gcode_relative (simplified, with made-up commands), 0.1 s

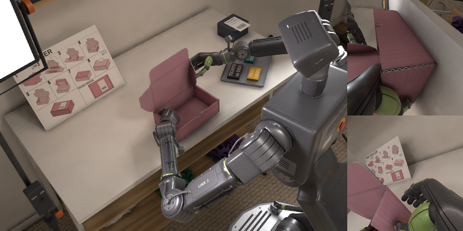R 569 -104 952, 10 93 -37, 99 -11 0, 43, tips 15 20 124, 21 77 125, 4 79 125, -13 79 122, -28 80 110. L 554 110 827, 74 -1 -68, 1 100 0, 4, tips 12 -35 123, 20 -53 124, 5 -55 123, -12 -56 121, -29 -55 109. Base. Camera -294 837 2017, 51 -48 -72, -74 -67 -9

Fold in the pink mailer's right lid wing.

T1 G91 G1 X0.9 Y1.7 Z0.7 A0.0 B0.0 C0.0 S17.3
T1 M100 (thumb) -0.1 3.8 -1.4
T1 M100 (index) 0.4 -2.8 -0.6
T1 M100 (middle) -0.4 -2.9 -0.4
T1 M100 (ring) 0.0 -1.1 0.0
T1 M100 (little) 0.0 -1.0 0.0
T2 G91 G1 X0.0 Y0.0 Z0.0 A0.0 B0.0 C0.0 S0.0
